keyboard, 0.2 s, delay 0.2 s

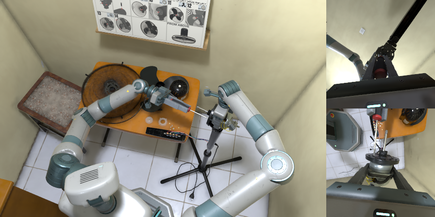R 231 1275 563, 1 100 -1, 51 0 86, 81. L 75 1276 618, 87 -2 -49, 38 66 65, 30. Base. Camera 2259, -3 90 44, 100 3 0

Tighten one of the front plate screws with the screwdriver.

R> x10 L> a1 i20 l11 x10
